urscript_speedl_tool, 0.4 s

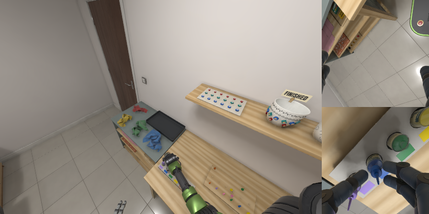R 61 980 372, 2 100 -8, 15 -8 -99, 20, tips 0 -19 145, 12 18 147, -12 18 146. L -217 833 43, 3 88 48, -4 48 -88, 126, tips 0 75 145, 12 -74 147, -12 -74 147. Base. Camera 1845, 0 65 76, 100 0 0

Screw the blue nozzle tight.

speedl(in_tool([-0.001, 0.000, 0.003, 0.00, 0.00, 0.00]), a=5) # right
rq_move(221) # right
set_thumb([0.000, 0.008, 0.001]) # right
set_index([0.000, -0.008, 0.000]) # right
set_middle([0.000, -0.006, 0.000]) # right
speedl(in_tool([0.000, 0.000, 0.000, 0.00, 0.00, 0.00]), a=5) # left
rq_move(0) # left
set_thumb([0.000, 0.000, 0.000]) # left
set_index([0.000, 0.000, 0.000]) # left
set_middle([0.000, 0.000, 0.000]) # left
set_base([0.000, 0.000, 0.000])
